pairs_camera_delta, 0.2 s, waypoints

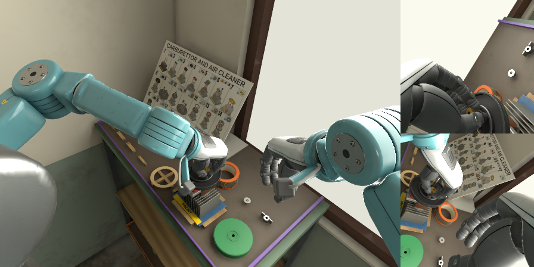R 133 95 448, -4 77 64, -16 -64 75, 22, tips 15 28 125, 24 65 125, 7 66 126. L 13 88 602, -13 59 80, -85 35 -40, 4, tips 19 -39 122, 24 -56 124, 6 -59 124. Base. Camera 620, 4 -77 -64

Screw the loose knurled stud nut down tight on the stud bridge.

R: position x=+0 y=-1 z=+0 rotation rx=-0.1 ry=+0.0 rz=+0.0 grip=+1 thumb thumb_x=+0 thumb_y=+0 thumb_z=+0 index index_x=+0 index_y=+0 index_z=+0 middle middle_x=+0 middle_y=+0 middle_z=+0 | L: position x=+0 y=-2 z=+2 rotation rx=-1.1 ry=+21.8 rz=+18.3 grip=-4 thumb thumb_x=-2 thumb_y=-21 thumb_z=-9 index index_x=-2 index_y=+8 index_z=-3 middle middle_x=-1 middle_y=+13 middle_z=-6 | base forward=+0 left=+0 turn_left=+0.0
